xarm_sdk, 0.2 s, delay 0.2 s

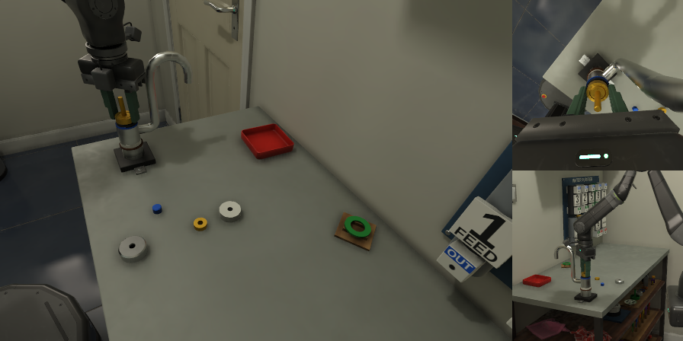R 536 -89 124, 1 0 -100, 55 -84 0, 38. Base. Camera 300 -671 481, 58 48 -66, 68 -73 7
arm.set_servo_cartesian([535.9, -89.4, 124.0, 179.9, -0.3, 33.2])
arm.set_gripper_position(292)
base.move(0.0, 0.0, 0.0)

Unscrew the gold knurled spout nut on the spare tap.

arm.set_servo_cartesian([534.2, -90.0, 123.7, 179.8, -0.1, -15.9])
arm.set_gripper_position(408)
